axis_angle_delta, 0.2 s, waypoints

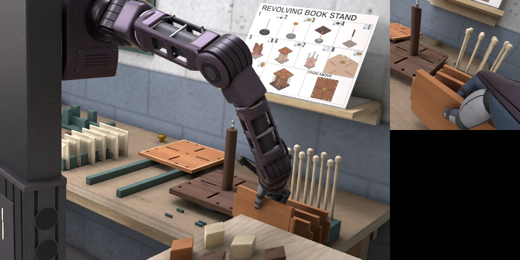R 322 -414 139, -3 41 -91, 98 21 7, 5, tips 15 31 104, 14 50 106, 3 47 105, -11 43 102, -22 44 91. Base. Camera -686 -1316 696, 63 73 -27, 77 -64 6

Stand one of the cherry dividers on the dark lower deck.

position: -1.4 2.0 0.7; rotation: -0.01 -0.94 0.34 10.2; gripper: 0.0; thumb: 0.0 2.7 -1.4; index: 0.3 -2.1 -1.0; middle: 0.1 -0.6 -0.3; ring: 0.1 -0.3 -0.1; little: 0.0 0.0 0.0
base: 0.0 0.0 0.0
